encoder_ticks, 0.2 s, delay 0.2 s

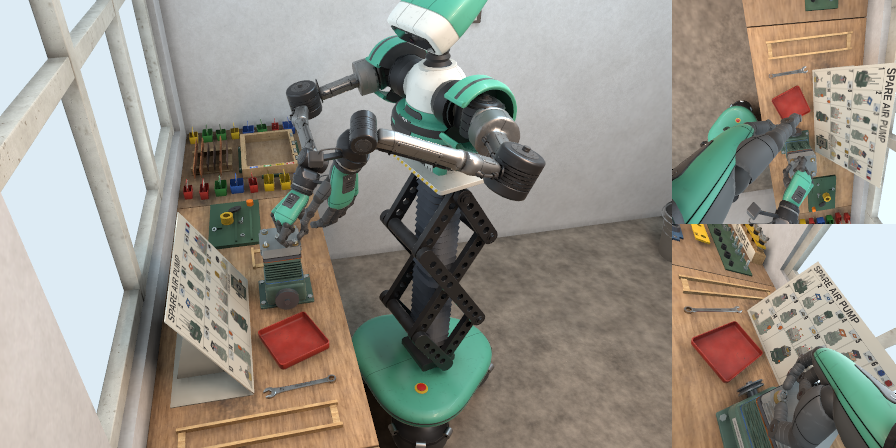R joints 79 13 -92 90 46 -65 62, 488 109 195, 0 0 -100, 91 41 0, 10, tips 18 29 107, 18 62 108, 6 45 63, -9 41 56, -22 42 51. L joints 95 71 -72 90 -69 91 -49, 501 301 450, 32 -85 -42, 8 -41 91, 10, tips 69 -88 87, 29 -109 120, 5 -116 127, -18 -110 121, -41 -93 104. Torso joints 381. Base. Camera 838 1257 1057, -31 -77 -56, -91 40 -4
2945,2198,1001,3072,2568,1308,2753,10,18,29,107,18,62,108,6,45,63,-9,41,56,-22,42,51,3124,2860,1234,3068,1264,3081,1489,10,69,-88,87,29,-109,120,5,-116,127,-18,-110,121,-41,-93,104,381,0,0,2048

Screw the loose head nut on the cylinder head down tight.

2952,2236,1014,2976,2950,1511,2053,9,18,29,107,18,64,107,6,43,72,-10,40,64,-21,39,57,3125,2859,1234,3068,1263,3080,1490,10,68,-87,87,29,-110,120,5,-117,127,-18,-110,121,-41,-93,105,382,0,0,2048
